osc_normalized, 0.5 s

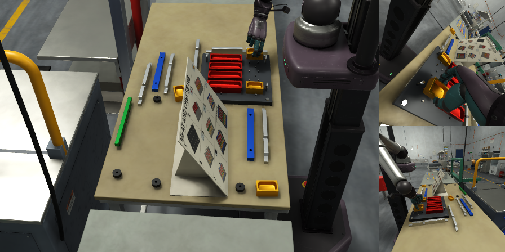R 224 -353 940, 20 1 -98, 0 100 1, 40, tips 15 19 124, 24 74 125, 7 74 125, -10 43 55, -22 41 51. Base. Camera 327 1266 2058, 9 -71 -70, -100 -9 -3

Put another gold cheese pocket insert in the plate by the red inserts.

[0.001, 0.001, -0.079, 0.000, 0.000, 0.000, 0.47, 0.000, 0.000, 0.000, 0.000, 0.000, 0.000, 0.000, 0.000, 0.000, 0.000, 0.000, 0.000, 0.000, 0.000, 0.000, 0.000, 0.000, 0.000]
